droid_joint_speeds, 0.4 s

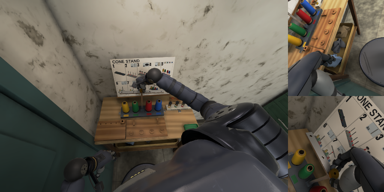R joints 17 42 -20 113 29 -77 31, 526 -282 277, -1 0 -100, 100 0 -1, 18, tips 12 27 124, 24 60 125, 5 61 125, -10 41 58, -21 40 53. L joints -15 14 -25 123 20 -88 -38, 267 97 141, -13 25 -96, -34 90 28, 96, tips 15 12 123, 21 -106 124, 4 -106 125, -13 -107 122, -28 -104 102. Torso joints 900. Base. Head -33 52. Camera 113 -40 824, 52 -33 -79, -54 -84 0

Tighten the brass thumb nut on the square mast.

[0.00, -0.08, -0.01, 0.04, -0.21, -0.17, 0.25, 0.96, 0.003, 0.002, 0.000, 0.000, 0.000, 0.000, 0.000, 0.000, 0.000, -0.001, 0.003, -0.003, -0.001, 0.002, -0.004, 0.00, 0.00, 0.00, 0.00, 0.00, 0.00, 0.00, 0.00, 0.000, 0.000, 0.000, 0.000, 0.000, 0.000, 0.000, 0.000, 0.000, 0.000, 0.000, 0.000, 0.000, 0.000, 0.000, 0.000, 0.000, 0.000, 0.000, 0.00, 0.00]
